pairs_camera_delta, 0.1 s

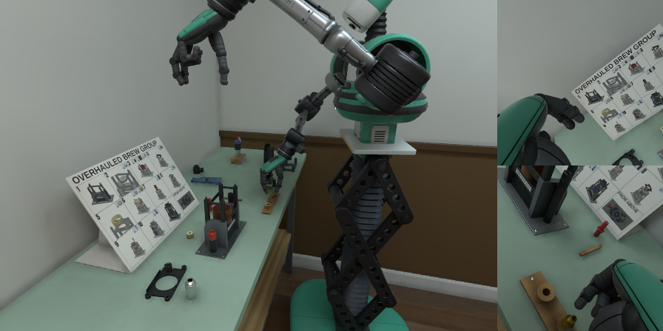R 89 95 1165, 4 97 25, -98 9 -20, 14, tips 15 27 124, 15 67 125, 6 43 74, -10 40 66, -22 39 59. L -99 -189 653, 2 94 35, 96 9 -28, 80, tips 15 1 124, 24 -94 126, 7 -95 126, -10 -40 66, -22 -39 59. Base. Camera 551, -2 -94 -35

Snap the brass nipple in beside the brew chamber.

R: position x=+1 y=+13 z=+5 grip=+1 thumb thumb_x=+0 thumb_y=-1 thumb_z=+0 index index_x=+0 index_y=+0 index_z=+0 middle middle_x=+0 middle_y=+0 middle_z=+0 ring ring_x=+0 ring_y=+0 ring_z=+0 little little_x=+0 little_y=+0 little_z=+0 | L: grip=+1 thumb thumb_x=+0 thumb_y=+0 thumb_z=+0 index index_x=+0 index_y=+0 index_z=+0 middle middle_x=+0 middle_y=+0 middle_z=+0 ring ring_x=+0 ring_y=+0 ring_z=+0 little little_x=+0 little_y=+0 little_z=+0
